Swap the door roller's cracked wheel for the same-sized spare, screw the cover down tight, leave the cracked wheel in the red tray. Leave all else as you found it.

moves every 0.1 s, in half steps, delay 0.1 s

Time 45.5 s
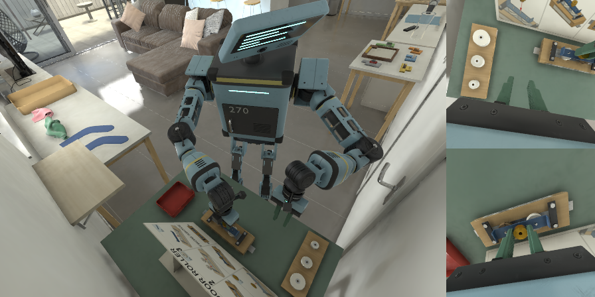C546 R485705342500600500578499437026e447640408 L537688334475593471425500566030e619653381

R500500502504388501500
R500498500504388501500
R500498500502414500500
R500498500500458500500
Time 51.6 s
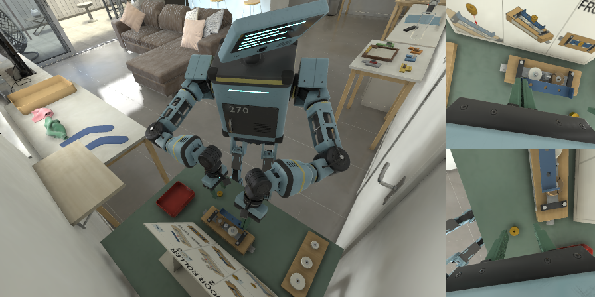C546 R479699375508599490437497423053e416653427 L507695335475593471424500566002e592657376

R502488439485532485500 L580530526
R501494437483532484500 L555552519
R501496435482530486500 L531570510
R501496435484530487500 L511566504
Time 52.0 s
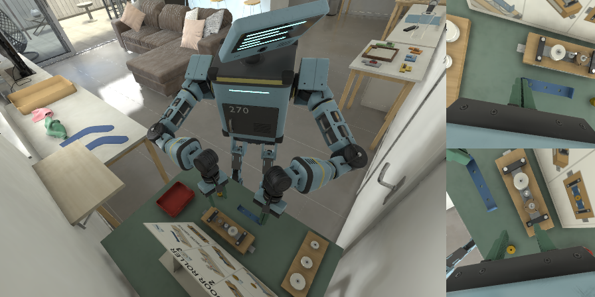C546 R480696361514596476419497441053e418654426 L523703340475593471424500565002e609661381

R502494439486528487500 L504548501
R501496453488522489500 L500532500
R500498471491514494500 L500524500500498500522
R499500485
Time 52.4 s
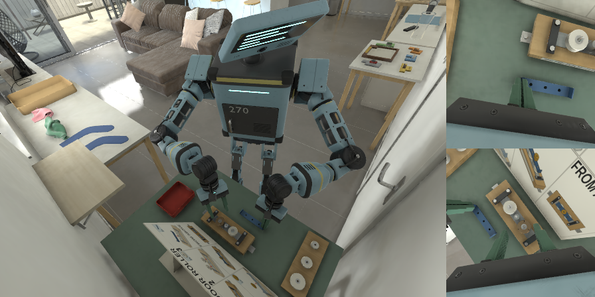C546 R480695348516592463409500459053e421656425 L525714340476593472424500565002e610665384

R501500496 L500508502
R500500500500500500500
hold
hold
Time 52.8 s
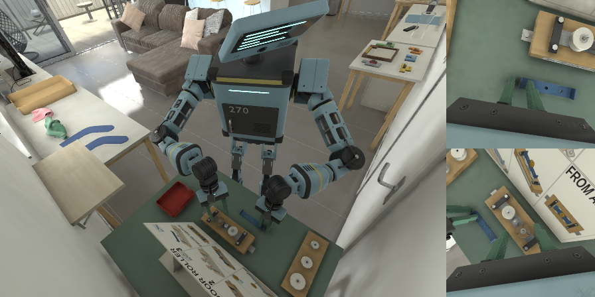C546 R479695346516591461408500462053e421656425 L525716340476593471424500565024e610666384

hold
hold
R500512500 L500484500
R500524500 L500466500
R500540500 L503444495
